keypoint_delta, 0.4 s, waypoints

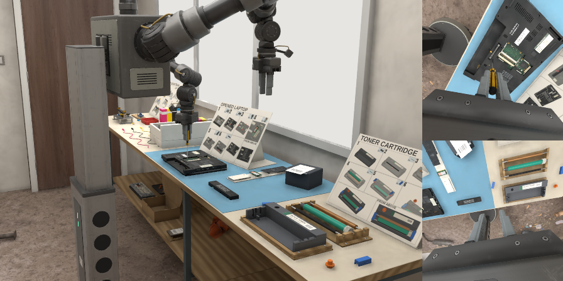R 195 216 1612, 0 100 0, 48 0 -88, 30. L -112 500 2093, 0 100 0, 67 0 74, 14. Base. Camera 1457, 0 24 97, 100 0 0

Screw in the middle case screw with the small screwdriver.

R500500500 L501502502477501495523501505 B500500500
